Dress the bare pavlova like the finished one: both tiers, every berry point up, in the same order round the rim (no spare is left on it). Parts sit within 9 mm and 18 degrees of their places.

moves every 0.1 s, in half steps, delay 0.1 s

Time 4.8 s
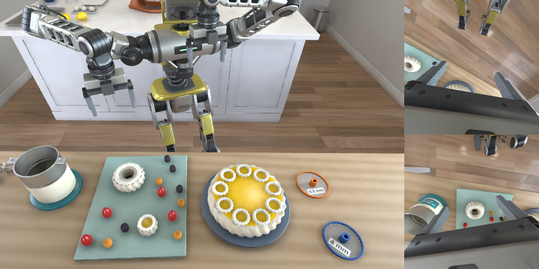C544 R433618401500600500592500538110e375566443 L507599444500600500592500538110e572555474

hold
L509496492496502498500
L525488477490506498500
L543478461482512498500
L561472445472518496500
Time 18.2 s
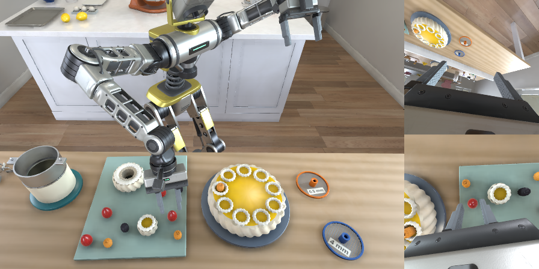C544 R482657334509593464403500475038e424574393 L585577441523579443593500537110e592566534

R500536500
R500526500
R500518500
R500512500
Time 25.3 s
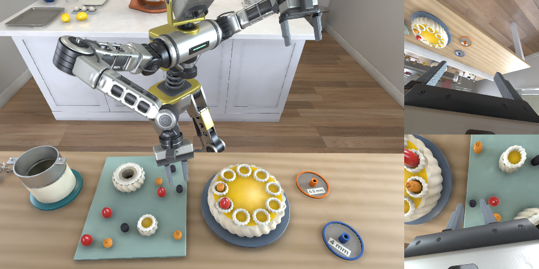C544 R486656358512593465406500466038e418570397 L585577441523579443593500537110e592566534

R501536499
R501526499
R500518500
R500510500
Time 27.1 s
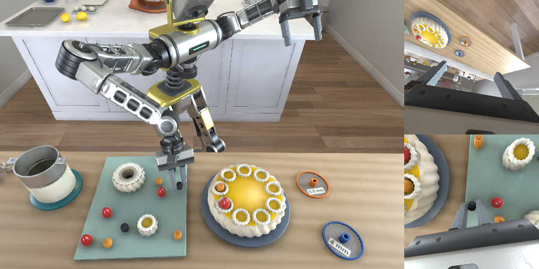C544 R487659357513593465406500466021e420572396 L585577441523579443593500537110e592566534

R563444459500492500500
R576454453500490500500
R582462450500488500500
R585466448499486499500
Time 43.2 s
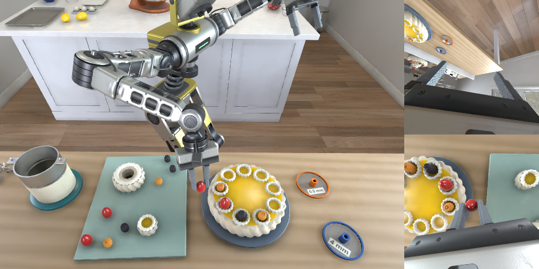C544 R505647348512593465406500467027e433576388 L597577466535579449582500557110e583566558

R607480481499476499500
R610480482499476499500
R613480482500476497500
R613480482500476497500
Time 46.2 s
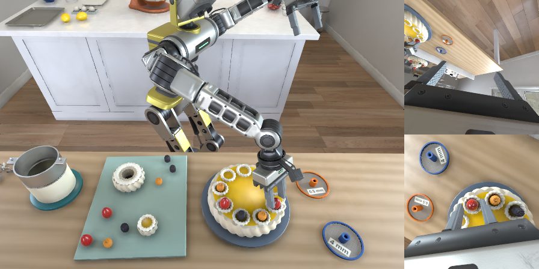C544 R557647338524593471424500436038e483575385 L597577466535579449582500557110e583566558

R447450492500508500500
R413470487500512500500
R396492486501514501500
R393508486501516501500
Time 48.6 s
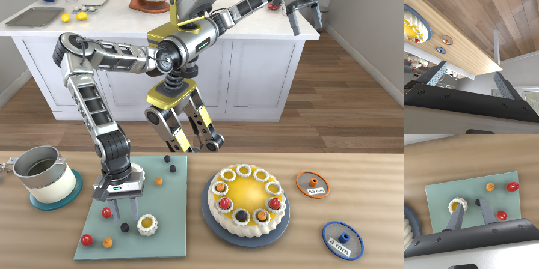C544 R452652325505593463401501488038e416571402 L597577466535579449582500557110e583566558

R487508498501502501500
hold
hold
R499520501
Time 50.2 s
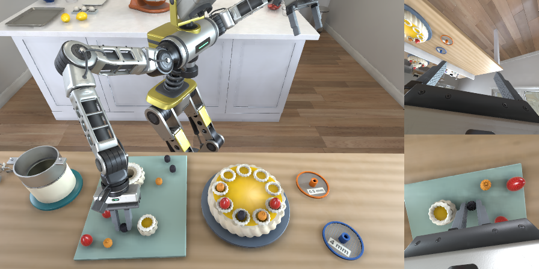C544 R449665325504592462401500489021e418574398 L597577466535579449582500557110e583566558

hold
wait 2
R500486500503498500500
R501470501
R507454502
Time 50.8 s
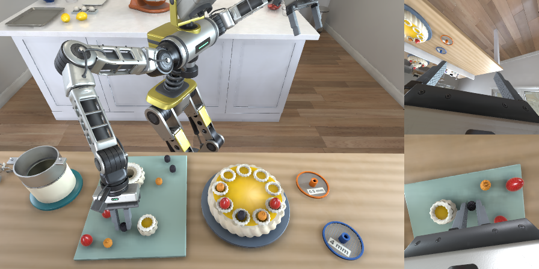C544 R449663325504593463401500488020e417574399 L597577466535579449582500557110e583566558

R521446505500498500500
R552448513500492500500
R578458521500488500500
R594470523500484500500e511504488
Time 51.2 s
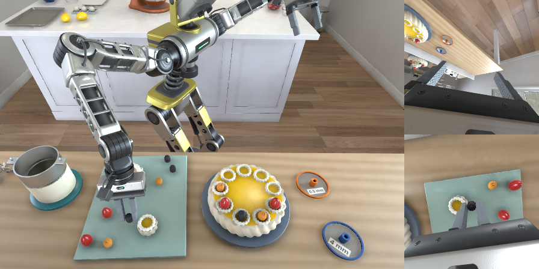C544 R459651327506593463401500483020e418570401 L597577466535579449582500557110e583566558

R599478524500484500500
R601484525501484499500
R599486526501482499500
R601484525500482500500
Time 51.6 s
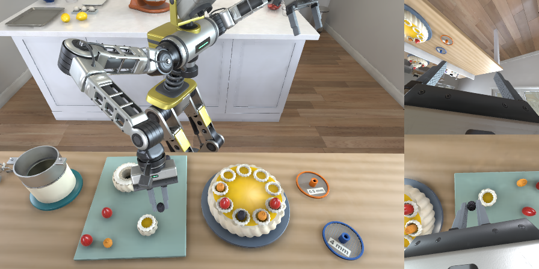C544 R482647333511593465404500470020e422573395 L597577466535579449582500557110e583566558

R601484525500482500500
R594486523500482500500
R584484521499484499500e540528469
R581482518500484497500e548488481
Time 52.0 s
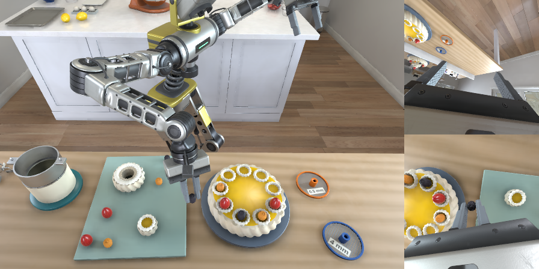C544 R502644338515593466409499458020e430582387 L597577466535579449582500557110e583566558

R588482520500482497500e564458488
R595484525499482499500
R599484526500482500500
R601482525501482499500
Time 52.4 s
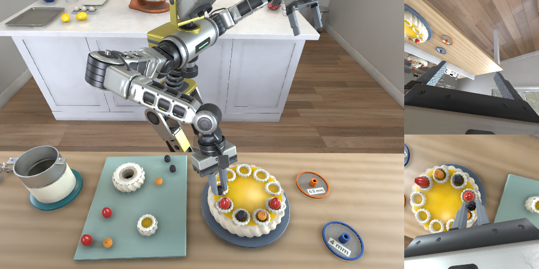C544 R522640343519593468415499447020e446572385 L597577466535579449582500557110e583566558

R602482527500480497500
R602484527499482499500
R601486525500484500500
R595490525501484499500
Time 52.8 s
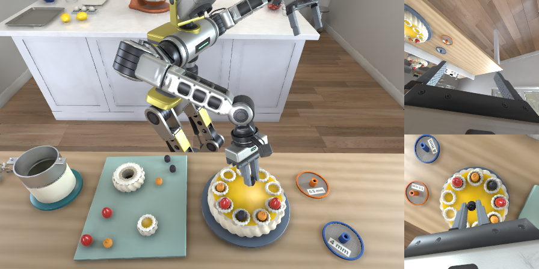C544 R542637348523593471422499437020e461567386 L597577466535579449582500557110e583566558

R582502523500488497500
R563512516499490499500
R538520509
R517520504500496500500
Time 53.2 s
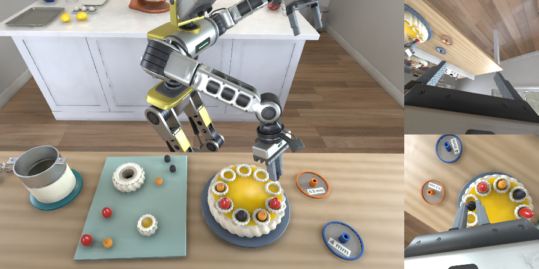C544 R559638352526593473428500430020e477567388 L597577466535579449582500557110e583566558

R503512500
hold
hold
hold
hold
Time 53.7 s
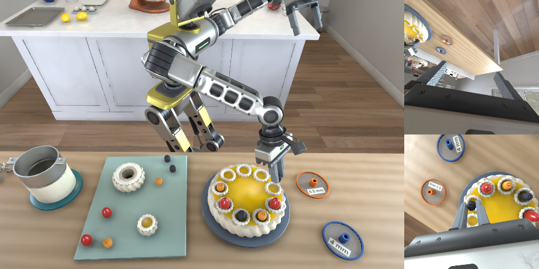C544 R560640352526593474429500429020e480568387 L597577466535579449582500557110e583566558

R500518500499500499500
R500534500
R500540500
R500534500
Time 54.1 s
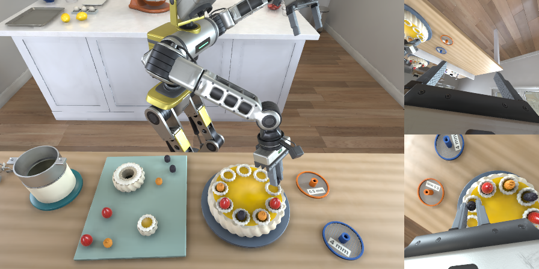C544 R560646352526593473429500429020e481570387 L597577466535579449582500557110e583566558

R500528500
R500520500
R500512500
R500506500500502500518
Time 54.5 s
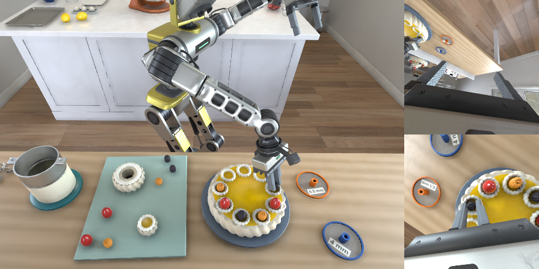C544 R560651352526593473429500429020e482572386 L597577466535579449582500557110e583566558

hold
hold
R500500500
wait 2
R500488500500498500500e490504495
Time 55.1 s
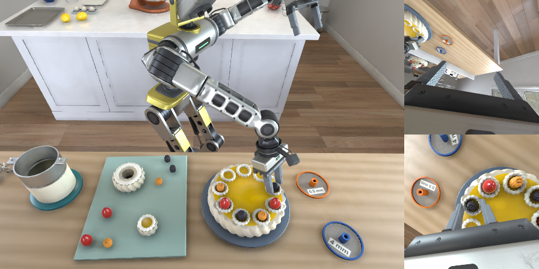C544 R560651352526593473429500430038e482572387 L597577466535579449582500557110e583566558

R499472501e485496498
R490456501500502497500
R477450502500504500500
R444464507500510500500
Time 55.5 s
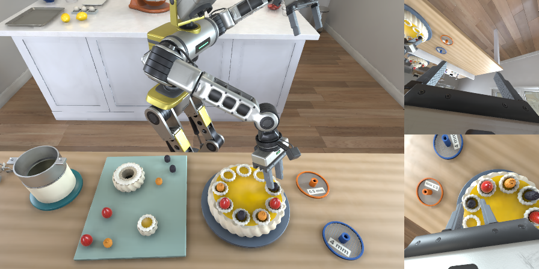C544 R558644352527592473428501430038e479570386 L597577466535579449582500557110e583566558

R414484513500516500500
R400500512500520500500
R397510512500522500500
R397516512501524501500
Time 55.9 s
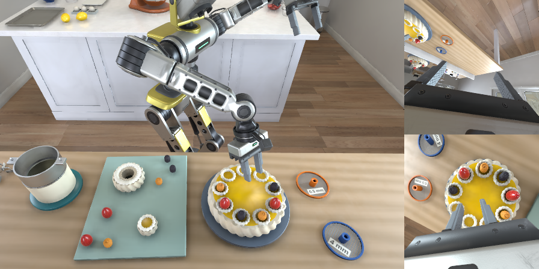C544 R537642355523592469419501441038e458565387 L597577466535579449582500557110e583566558

R397516512501526501500e411516502
R397516512501526501500
R396516513499526501500
R397516515499526501500e415518523
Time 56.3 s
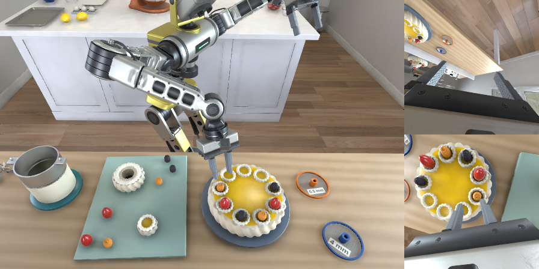C544 R514645358517592465409501458038e438570389 L597577466535579449582500557110e583566558

R397516515501526501500e427496536
R396516513501524501500e441472548
R396516513500524503500e452456557
R396516513500524503500
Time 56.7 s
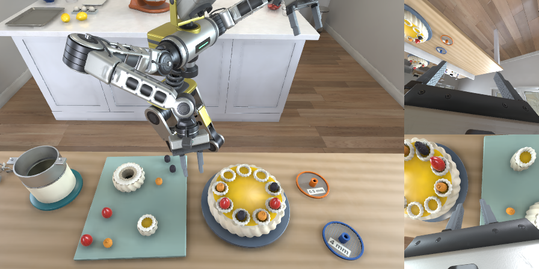C544 R495648361511592464404501473038e426568396 L597577466535579449582500557110e583566558

R399514513501522501500
R410514511500518500500
R426516510500516500500
R449516506500510503500
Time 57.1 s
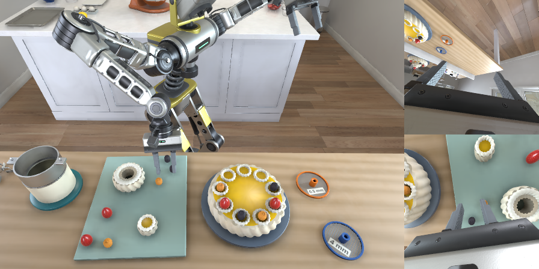C544 R472652365505592462401501490038e417558411 L597577466535579449582500557110e583566558

R469514504500506503500
R484508501
hold
R500500500
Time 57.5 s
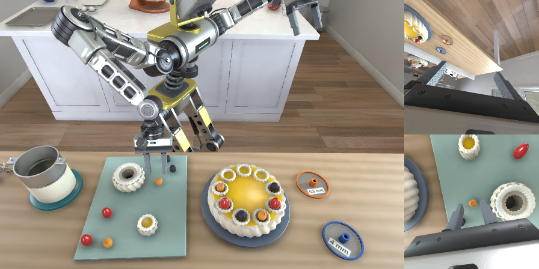C544 R468654365503593462400500493038e416558413 L597577466535579449582500557110e583566558

hold
R500504500
R501520499
R503536497
R501540499501502501500
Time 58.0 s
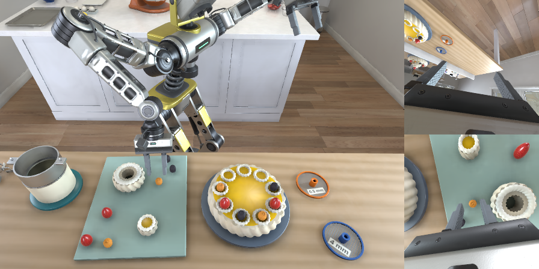C544 R468656365503592462400500492038e417559411 L597577466535579449582500557110e583566558

R500536500
R500528500500500500500
R500518500
R500510500
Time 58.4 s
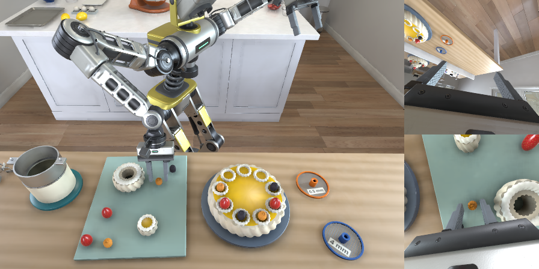C544 R468664365502593463400500493038e418564405 L597577466535579449582500557110e583566558

R501506501
hold
hold
R500500500500500500482
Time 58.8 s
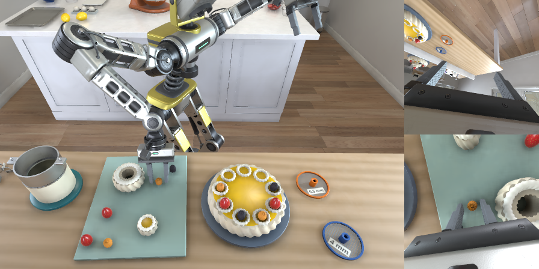C544 R468665365502593463400500493038e418565404 L597577466535579449582500557110e583566558

hold
hold
hold
hold
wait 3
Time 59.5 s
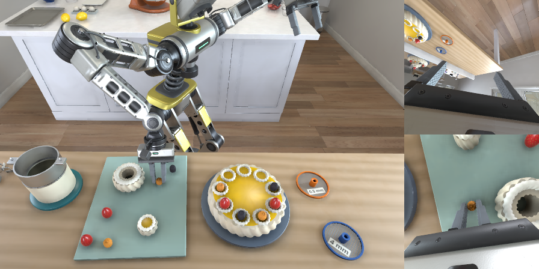C544 R468665365502593463400500493021e418565404 L597577466535579449582500557110e583566558

R500486500
R500470500
R508454500500496500500e503468524
R523446501500494500500e504468523
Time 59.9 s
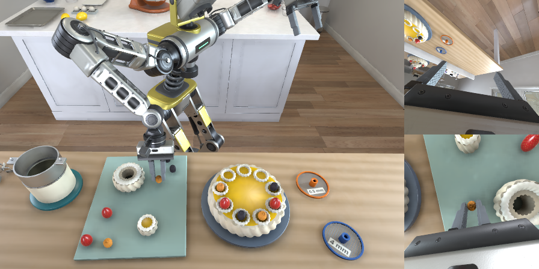C544 R468661365503593463400500493021e417563407 L597577466535579449582500557110e583566558

R554448500500488500500e511490501
R585456499500480500500e518512473
R601470498501476499500e527528452
R606480498501474499500
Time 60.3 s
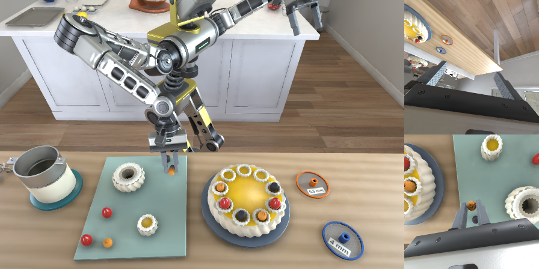C544 R483650365507593463402500481021e420560406 L597577466535579449582500557110e583566558

R608482500500472500500
R608482500500470500500e546550440
R602482500499472499500e555536450
R599482499499472499500e566508465
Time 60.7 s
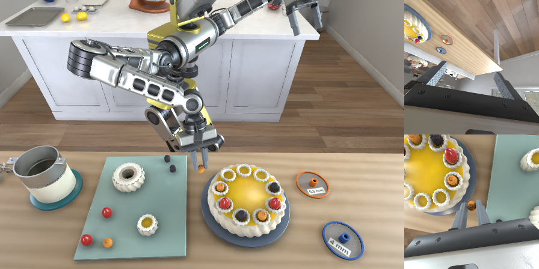C544 R509646365515593466409499458021e432572390 L597577466535579449582500557110e583566558

R601482498499472499500e582478480
R608480500500470497500
R612480502500470497500
R610480500499472499500
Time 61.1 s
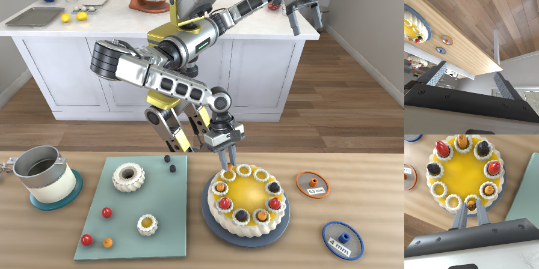C544 R531642364522593471420500440021e452566387 L597577466535579449582500557110e583566558

R600484501499476499500
R585488502500482497500
R564494502500486497500
R541502501499492499500
